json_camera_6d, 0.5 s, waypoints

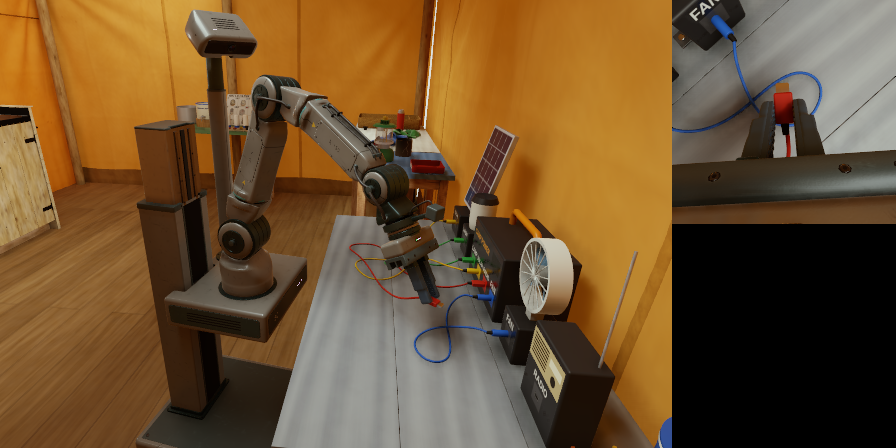R 176 133 769, 37 93 -1, -69 26 -68, 16. Base. Camera 511, 2 -93 -37
{"arm": {"position": [0.176, 0.133, 0.769], "rotation": [0.629, -0.256, -0.734, -0.686, 0.261, -0.679], "gripper": 0.016}, "base": [0.000, 0.000, 0.000]}

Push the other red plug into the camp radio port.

{"arm": {"position": [0.240, 0.213, 0.616], "rotation": [0.831, -0.434, -0.349, -0.185, 0.377, -0.908], "gripper": 0.007}, "base": [0.000, 0.000, 0.000]}
